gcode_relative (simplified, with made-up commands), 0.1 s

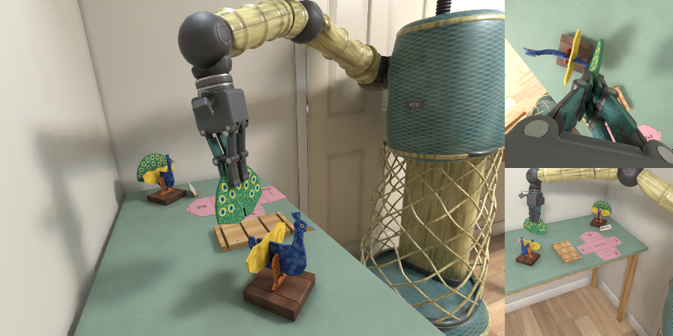R 986 38 222, -6 13 -99, 38 -91 -14, 3. Camera 1228 439 373, -55 -78 -29, -80 59 -8

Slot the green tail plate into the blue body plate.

G91 G1 X0.1 Y2.4 Z-7.6 A0.0 B0.0 C0.0 S0.0
